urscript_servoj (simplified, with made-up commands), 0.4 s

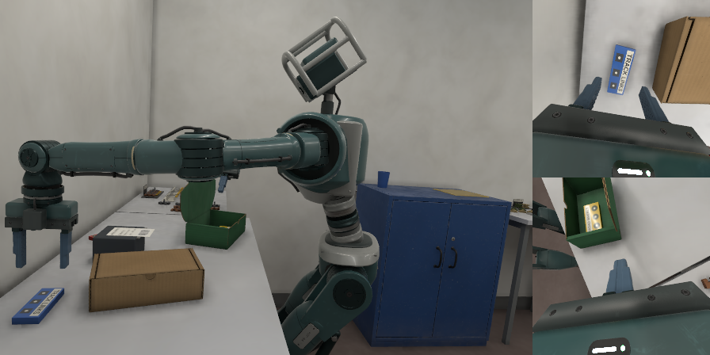R joints 97 67 -110 91 -46 67 -84, 458 -283 134, -3 64 -77, 100 5 0, 0. L joints 83 60 -86 55 -91 84 -71, 523 531 98, 2 -1 -100, -92 -40 -2, 67. Torso joints 376. Base. Camera -37 1068 379, 22 -97 -12, -97 -23 8
right: servoj([1.6968, 1.1780, -1.9174, 1.5796, -0.8095, 1.1768, -1.4600])
right: rq_move(255)
left: servoj([1.4409, 1.0444, -1.5092, 0.9581, -1.5822, 1.4694, -1.2473])
left: rq_move(100)
set_torso([0.376])
set_base([0.000, 0.000, 0.0000])

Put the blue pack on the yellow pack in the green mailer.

right: servoj([1.6967, 1.1790, -1.9173, 1.5805, -0.8098, 1.1757, -1.4609])
right: rq_move(254)
left: servoj([1.3156, 0.9781, -1.5124, 0.8372, -1.5628, 1.3418, -1.3057])
left: rq_move(119)
